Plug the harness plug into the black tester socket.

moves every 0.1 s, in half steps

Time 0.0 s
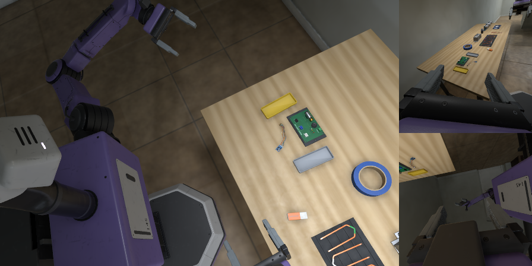C566 R494682261458542581411497455094e462664154 L456681407579531446438532428094e347687390

hold
R500504500 L500504500
R500514500e500514500 L500514500e500514500
R500530500e500530500 L500530500e500530500
R500548500e500546500 L500546500e500546500
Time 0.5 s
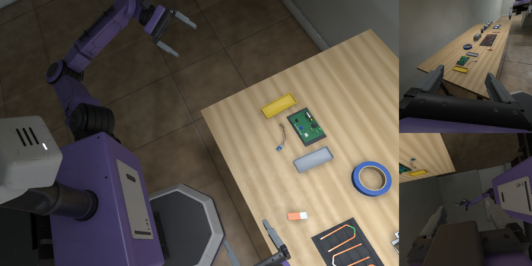C566 R494684261458542581411497455094e462665154 L456683407579531446438532428094e347689390

R500562500e500554500 L500562500e498554499
R500568500e500558500 L500568500e498558499
R500564500e500560500 L500566500e498560499
R500562500e500562500 L500562500e500562500
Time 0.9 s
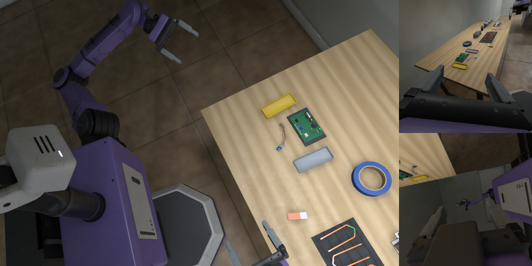C566 R494694261458542581411497455094e462674154 L456693407579531446438532428094e346698390

R500560500e500562500 L500560500e500562500
R500562500e500562500 L500562500e500562500
R500560500e500562500 L500560500e500562500
R500560500e500562500 L500562500e500562500
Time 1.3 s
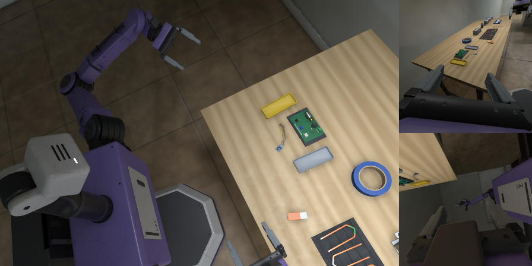C566 R494704261458542581411497455094e462684154 L456703407579531446438532428094e346708390

R500560500e500562500 L500560500e500562500
R500558500e500562500 L500558500e500560500
R500550500e500558500 L500548500e502558501
R498534499e500546500 L500534500e503546502
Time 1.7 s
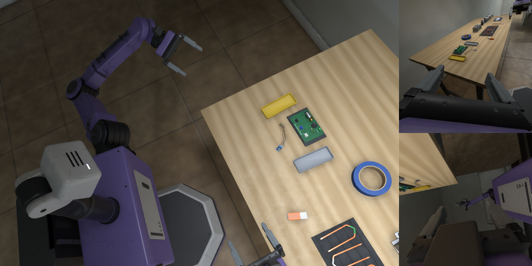C566 R494713261458542581411497455094e462694154 L456712407579531446438532428094e346718390

hold
R500506500
hold
hold
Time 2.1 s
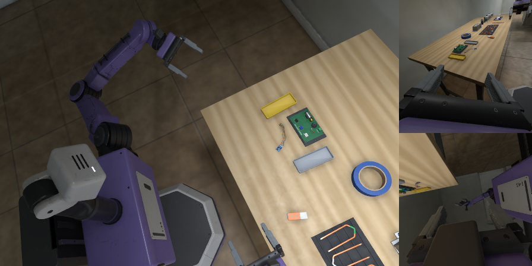C566 R494715261458542581411497455094e462697154 L456714407579531446438532428094e347721390

R511506523493506500460
R522512545486512499460
R535520577478522499460
R547526598471528499479
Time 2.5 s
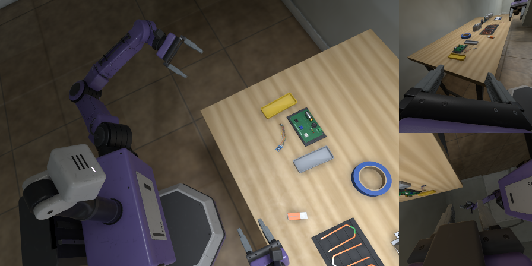C566 R497717269464548580408494462041e466692157 L456714407579531447438532428094e347721390

R554530610470532498500
R557532615470534498500
R556532617472536497500e567406605
R556534617472536497500
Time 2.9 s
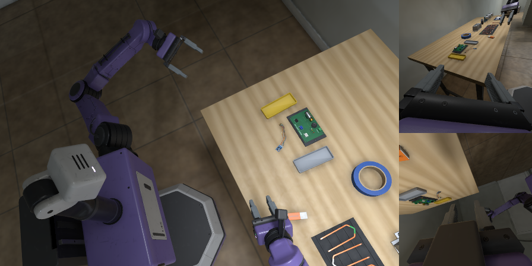C566 R506722287478562575403490480040e478678170 L456714407579531447438532428094e347721390

R556536614474536496500
R556538614474536496500
R556540614476536495500e539440641
R556540614479536495500e529450647
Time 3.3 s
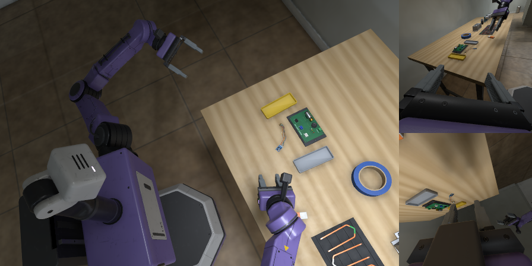C566 R514728306493573568400490500040e485665192 L456714407579531447438532428094e347721390

R554540613480536493500e519458654
R555542611480536493500e506464662
R555542611480536493500e495474667
R554542610483534493500e488488667
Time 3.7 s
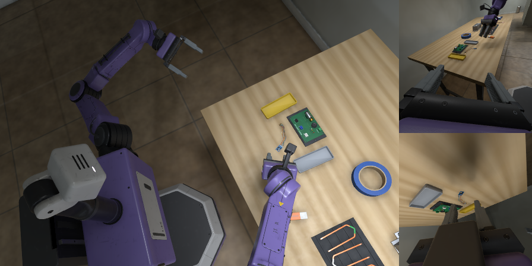C566 R523735324507580559402494520040e488659217 L456714407579531447438532428094e347721390

R547538598486530492500
R539532582487526493500
R528524560492520494500
R521516542494514495500
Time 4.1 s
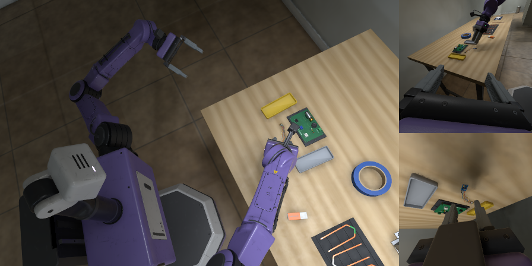C566 R529740337517584552406499533040e485660238 L456714407579531447438532428094e347721390

R512510524
R506504512500504497500
hold
hold
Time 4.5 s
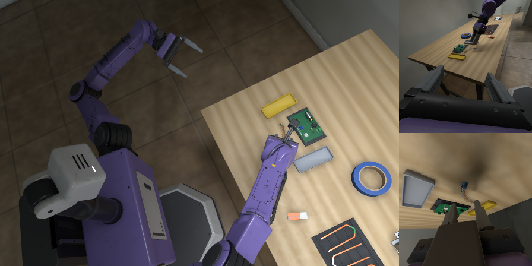C566 R530741339519584551407500536040e484661243 L456714407579531446438532428094e347721390

hold
R506506509500504500482
R512516518500506500500
R514534522500508500500e511532525
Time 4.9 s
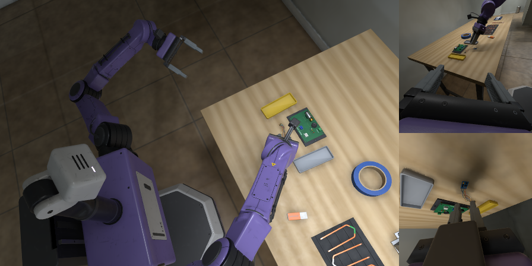C566 R531742341520584550407500538022e484662244 L456714407579531447438532428094e347721390

R513548519e514538525
R508552513500504500500
R505544506
R500532503
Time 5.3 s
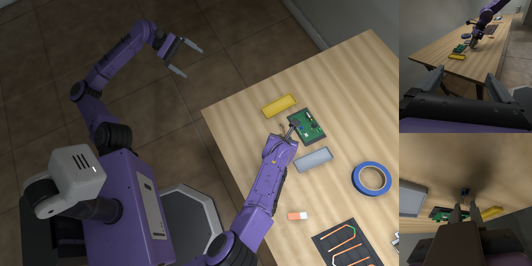C566 R532750343521584550408500540022e486668248 L456714407579531446438532428094e347721390

R502522501
hold
hold
R500502500
R500502500500500500478
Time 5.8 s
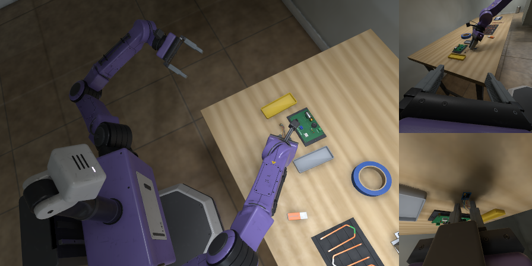C566 R532752343522584550408500540022e486669248 L456714407579531446438532428094e347721390

hold
hold
hold
hold
